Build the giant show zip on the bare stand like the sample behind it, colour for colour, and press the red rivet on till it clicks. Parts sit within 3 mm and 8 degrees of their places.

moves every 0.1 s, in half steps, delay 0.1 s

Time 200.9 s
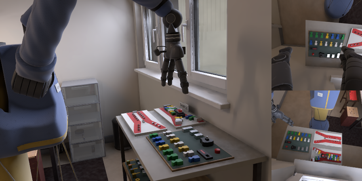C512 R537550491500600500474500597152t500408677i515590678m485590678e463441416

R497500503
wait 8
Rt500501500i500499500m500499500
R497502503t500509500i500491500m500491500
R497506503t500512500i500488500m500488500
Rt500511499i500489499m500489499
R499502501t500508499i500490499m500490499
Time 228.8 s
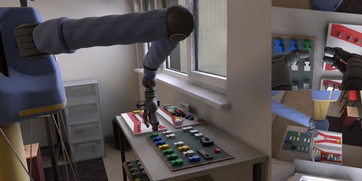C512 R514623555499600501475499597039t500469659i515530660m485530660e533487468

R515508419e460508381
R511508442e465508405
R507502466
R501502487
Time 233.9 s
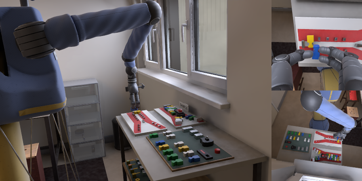C512 R489617647500600500523500403016t500478659i515516660m485517660e517469566

hold
R499500501501500499500
hold
hold
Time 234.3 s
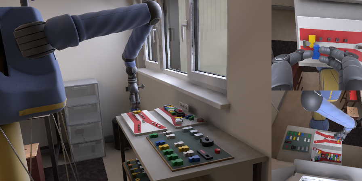C512 R489617647499600500525501403016t500478659i515516660m485517660e517469566

R499502501
R499506501
R500512500497500500500
R499514499
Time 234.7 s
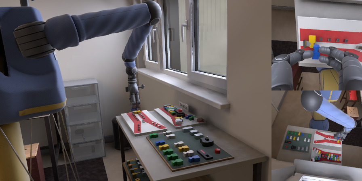C512 R489618647499600500525501403016t500478659i515516660m485517660e517469566

R497512500
R497512500
R499512501
R497512503
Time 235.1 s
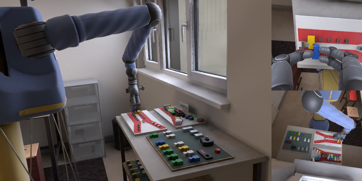C512 R489621647499600499525500403016t500478659i515516660m485517660e517471567

R497512503
R497510503
R499510504
R499512504
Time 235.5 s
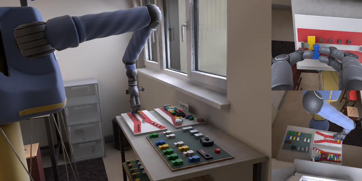C512 R489623647499600499525500403016t500478659i515516660m485517660e517473568

R497512503
R499512501
hold
hold
